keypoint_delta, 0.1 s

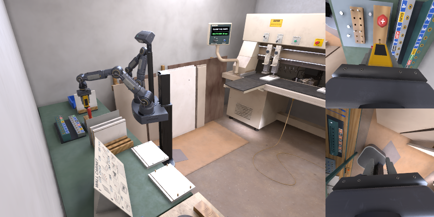R -391 789 2214, 0 100 0, 48 0 87, 34. L -697 711 1627, -1 100 0, -83 -1 -55, 42. Base. Camera 946, 0 43 90, 100 1 0

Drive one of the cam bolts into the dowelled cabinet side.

R500500500 L510473500508500510494500493 B500500500
